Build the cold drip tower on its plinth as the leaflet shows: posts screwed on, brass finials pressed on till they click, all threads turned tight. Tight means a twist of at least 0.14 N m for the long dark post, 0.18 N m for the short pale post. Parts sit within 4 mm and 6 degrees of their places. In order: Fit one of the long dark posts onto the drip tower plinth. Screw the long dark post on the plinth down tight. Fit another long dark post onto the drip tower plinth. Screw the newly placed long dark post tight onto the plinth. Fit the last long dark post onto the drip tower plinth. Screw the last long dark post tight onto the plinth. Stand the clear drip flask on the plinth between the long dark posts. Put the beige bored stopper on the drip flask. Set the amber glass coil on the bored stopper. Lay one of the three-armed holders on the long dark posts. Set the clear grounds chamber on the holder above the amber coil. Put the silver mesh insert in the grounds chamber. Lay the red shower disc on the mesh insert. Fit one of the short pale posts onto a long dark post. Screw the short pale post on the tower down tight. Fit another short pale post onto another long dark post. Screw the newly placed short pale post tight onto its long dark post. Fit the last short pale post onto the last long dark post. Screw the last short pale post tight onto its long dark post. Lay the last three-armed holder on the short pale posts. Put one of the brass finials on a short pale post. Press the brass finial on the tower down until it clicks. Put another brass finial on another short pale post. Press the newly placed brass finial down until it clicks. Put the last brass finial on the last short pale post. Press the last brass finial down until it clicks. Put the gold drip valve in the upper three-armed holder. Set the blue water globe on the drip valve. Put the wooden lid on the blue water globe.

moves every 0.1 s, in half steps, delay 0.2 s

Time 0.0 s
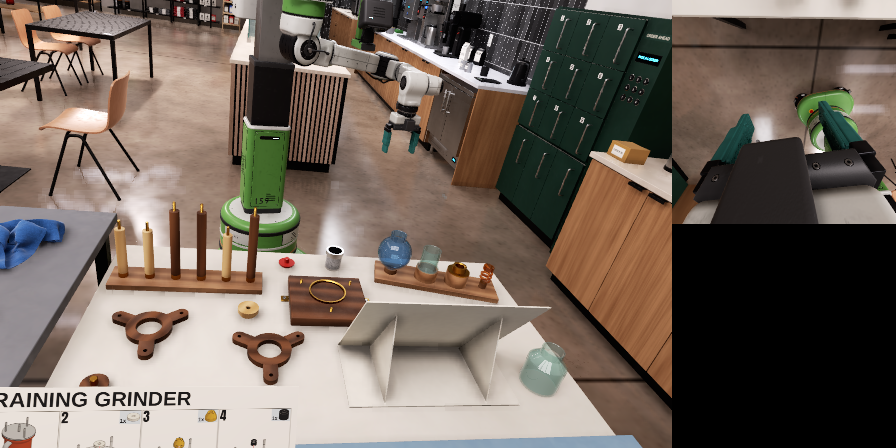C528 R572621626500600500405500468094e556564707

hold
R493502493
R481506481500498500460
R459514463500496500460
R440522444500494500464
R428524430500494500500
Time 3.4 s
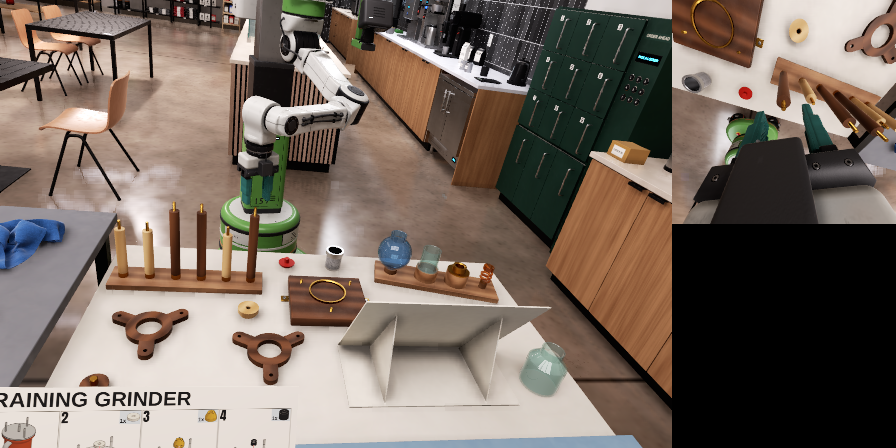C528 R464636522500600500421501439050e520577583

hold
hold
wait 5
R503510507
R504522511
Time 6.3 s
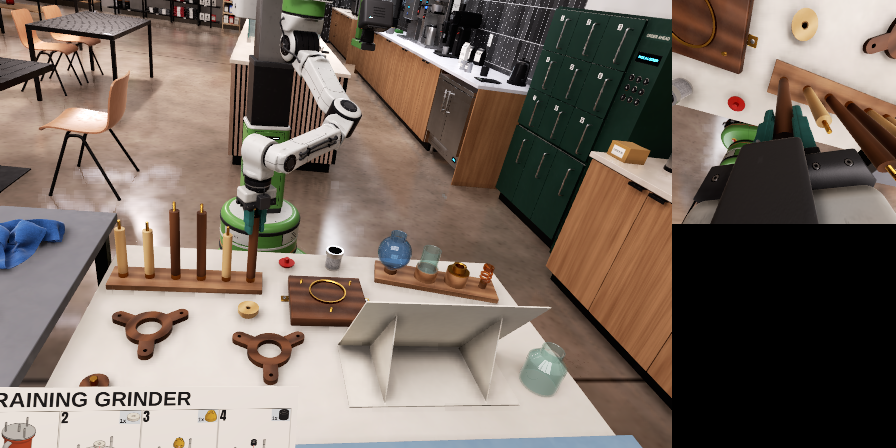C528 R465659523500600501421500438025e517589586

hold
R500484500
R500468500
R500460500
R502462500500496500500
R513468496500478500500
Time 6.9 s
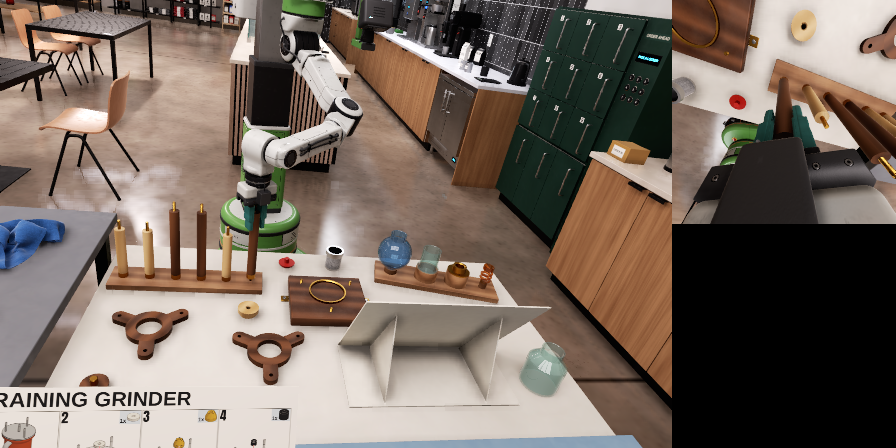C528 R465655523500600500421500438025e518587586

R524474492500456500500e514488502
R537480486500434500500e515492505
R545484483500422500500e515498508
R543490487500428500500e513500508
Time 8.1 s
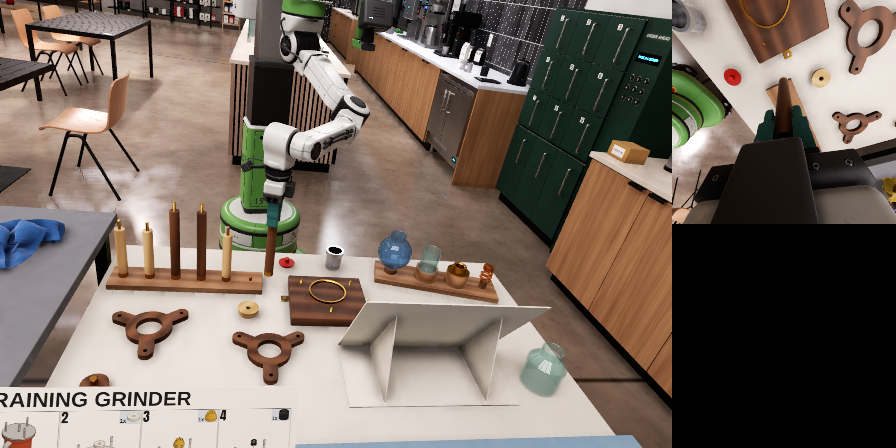C528 R478648518499600500489500401025e522586588

hold
B504501502
B512504505
B519507509
B524508511
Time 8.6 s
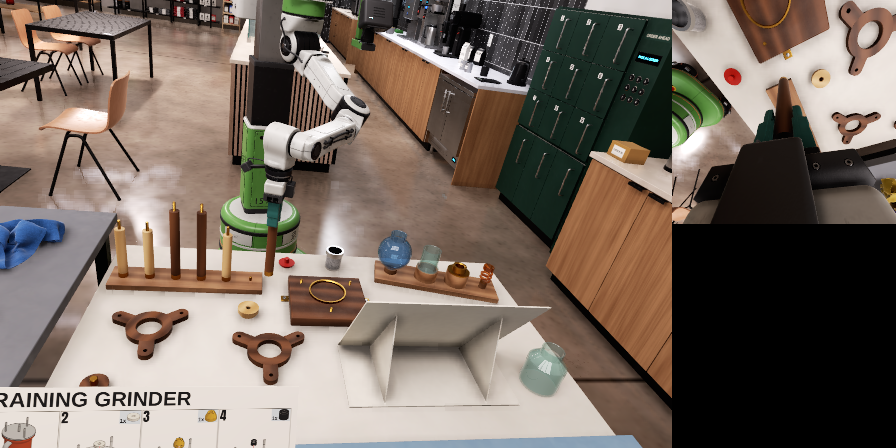C528 R478648518499600500490500401025e523586587

B527509512
B529510513
B528509513
B523507511
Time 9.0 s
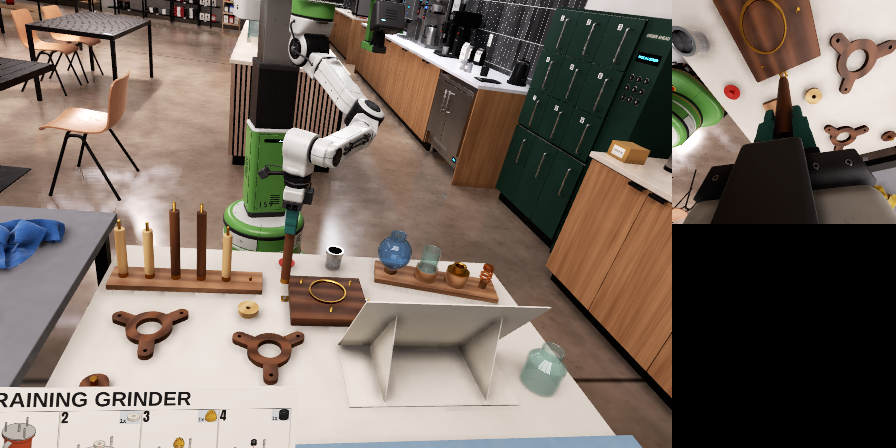C528 R492648510499600500493500400025e535586581

B516506508
B509504504
hold
hold
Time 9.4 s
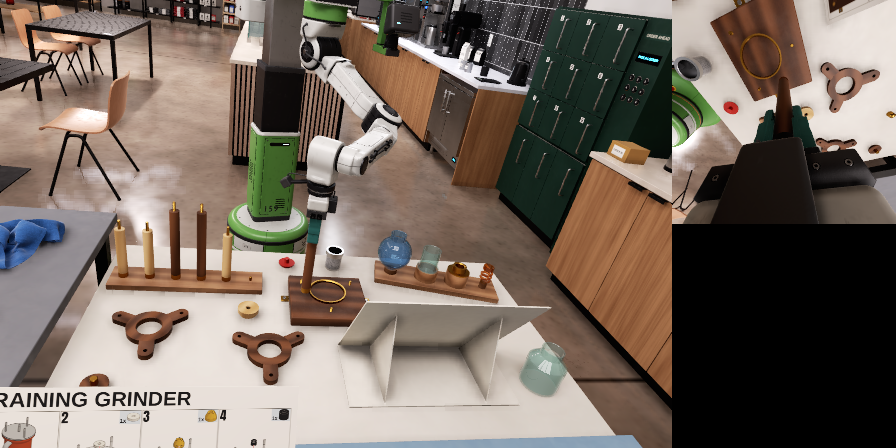C528 R506648503499600500496500400025e546586576

hold
hold
hold
R500498500500498500500
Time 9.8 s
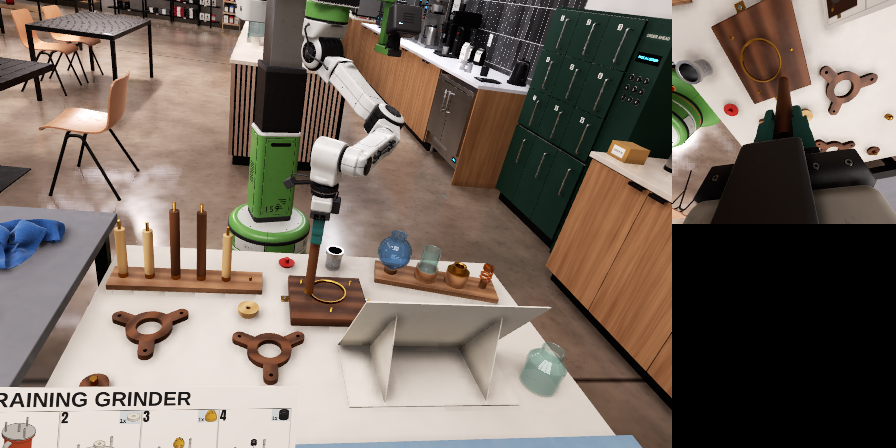C528 R507648503499600500497500400025e547586575

R504492499500492500500
R511488498500482500500
R523486494500462500500
R532488491500444498500
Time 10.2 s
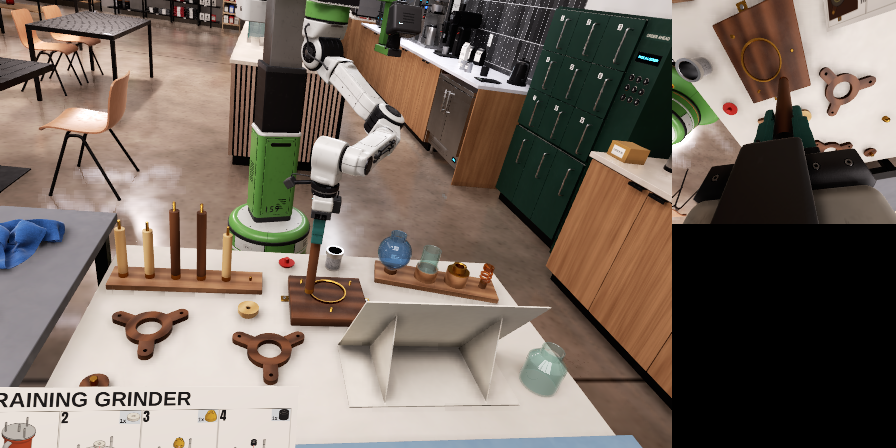C528 R508647503499600500501500400025e547585575

R536492490500434498500
R536496490500432500500e506498503
R534500491498442500500e508498503
R527502494498454500500e506500503
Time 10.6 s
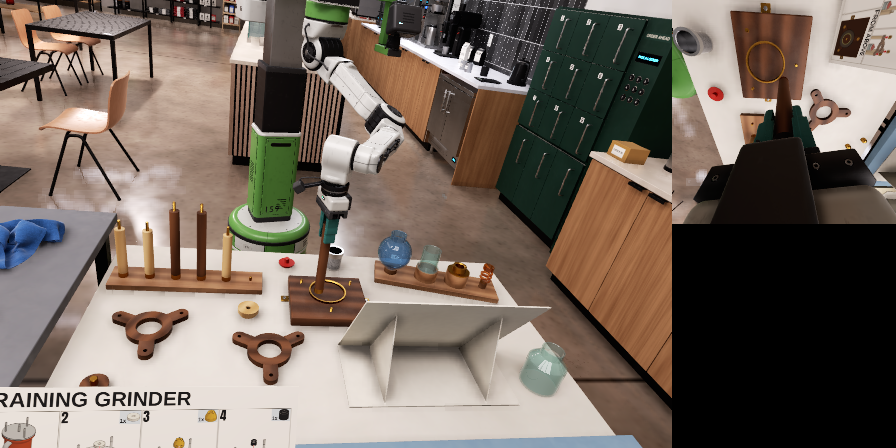C528 R515646501500600500542500409025e548586576

R517506497500470500500
R509506497500482500500
R502504498
hold
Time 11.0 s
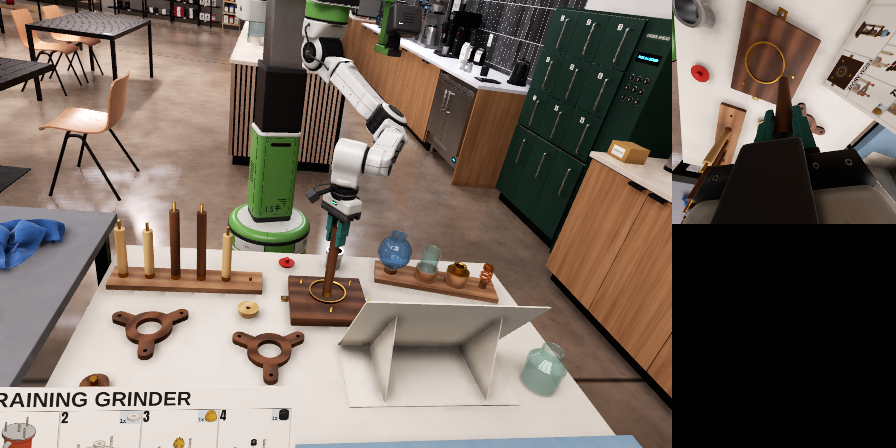C528 R520647499500600500567500426025e549586577

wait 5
R502498500
hold
hold
hold
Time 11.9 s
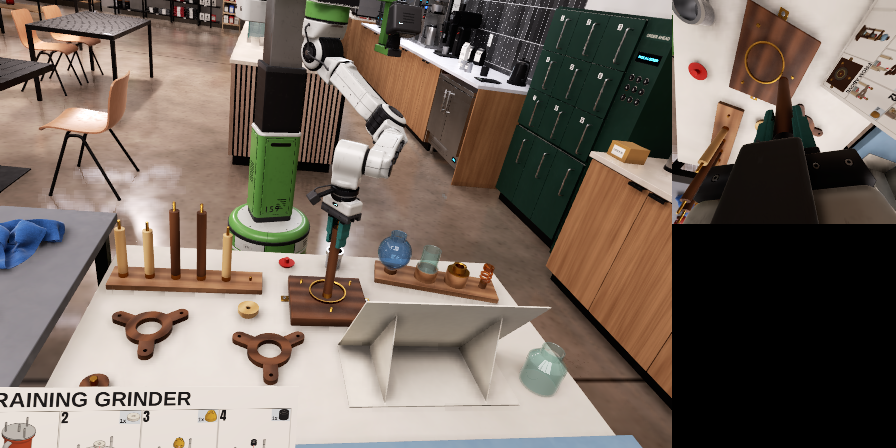C528 R520647499500600500568500427025e549586577

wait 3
R508504489
R518510479
R518516475
R513520480
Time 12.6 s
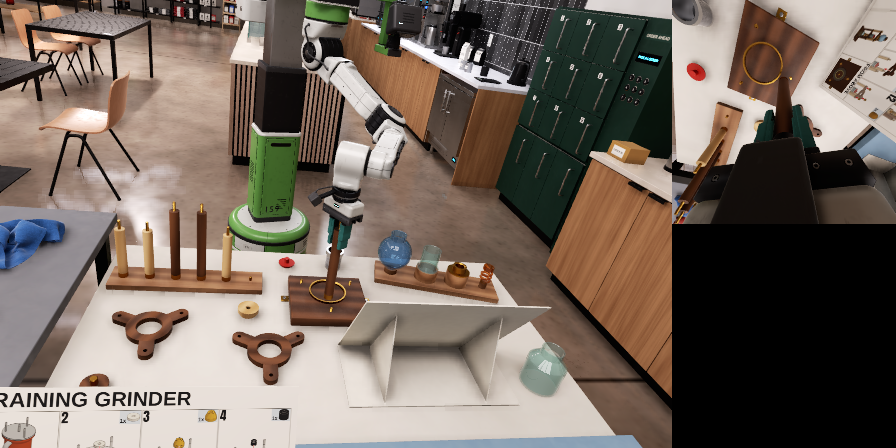C528 R521648498500600500568500427025e548586576

R508522489
R503522496500500500500
R500522500
R500518500
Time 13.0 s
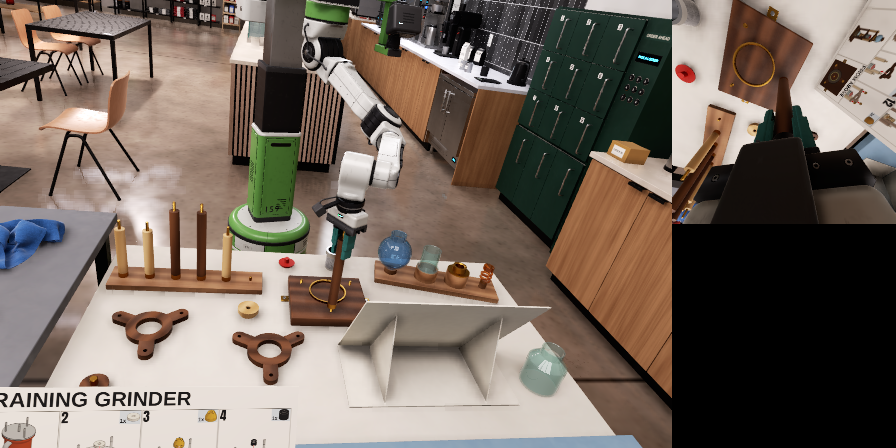C528 R524652494500600500568500427025e545586574

R500510500
hold
hold
R498504500500546500500
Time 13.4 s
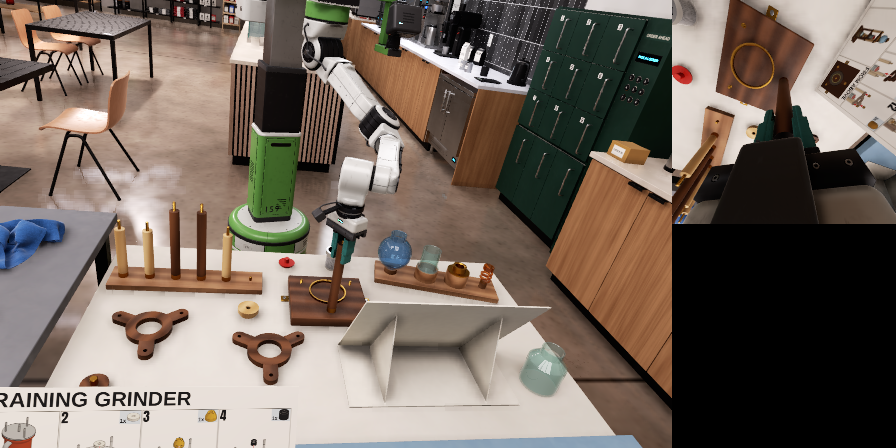C528 R524655494500600500568500427025e544587574

R498504500500592500500e501492496
R498504500500610500500
R498504500500612500500
R498504500500612500500e502492498
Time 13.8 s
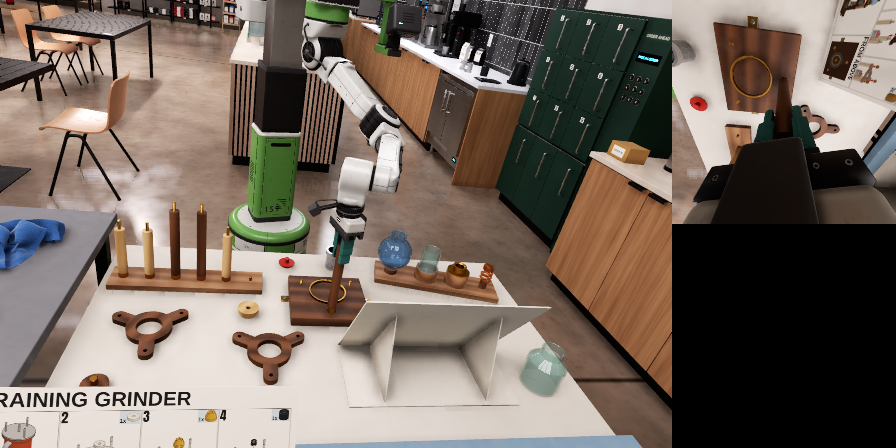C528 R524655494500600500532500405025e544586573

R498504500500614500500
R498504500500614500500
R498504500500612500500e500492498
R498504500498612500500
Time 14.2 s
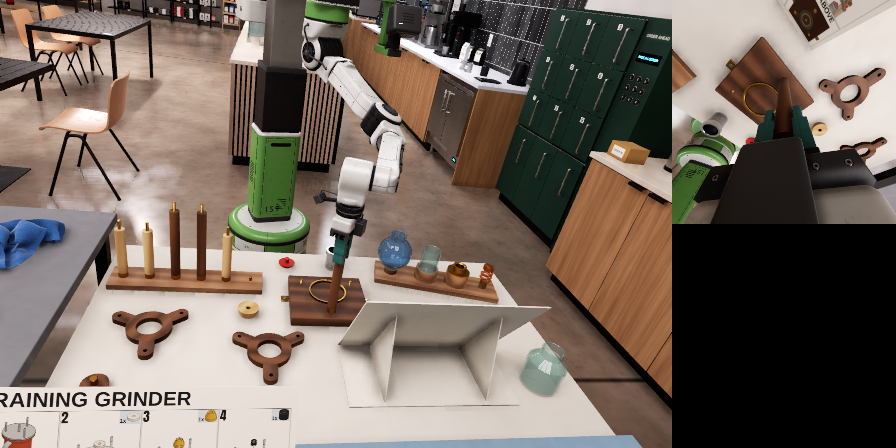C528 R524655494500600500452500412025e544585573

R498504500498614500500
R498504500498614500500
R498504500498612500500e504492499
R498504500498612500500
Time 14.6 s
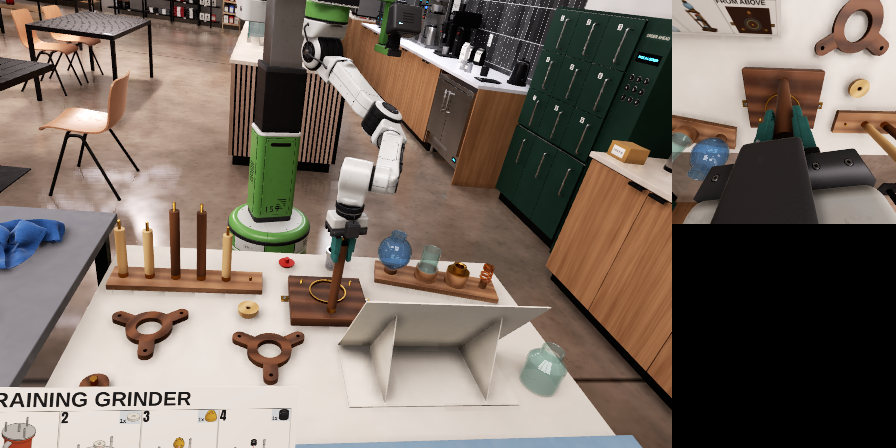C528 R524655494500600500403500476025e545583573

R498504500498614500500
R498504500498614500500
R498504500498612500500e502494498
R498504500498612500500
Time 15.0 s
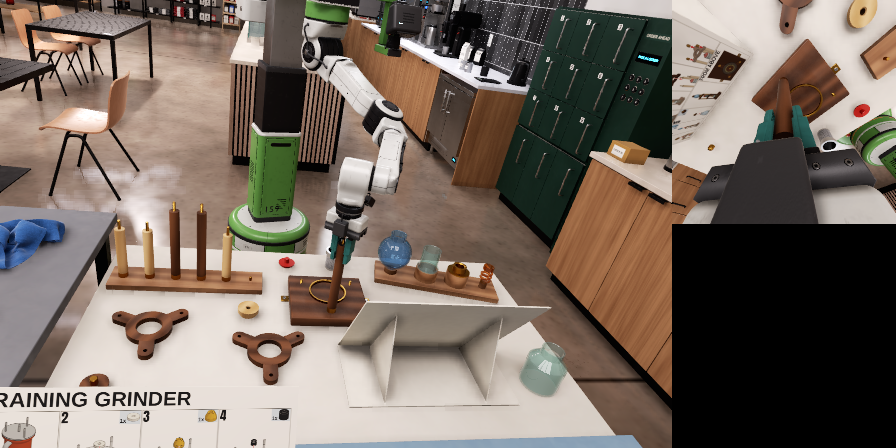C528 R524655494500600500417500555025e545582572

R498504500498614500500
R500504500498614500500
R498504500500614500500e500494498
R498504500500612500500
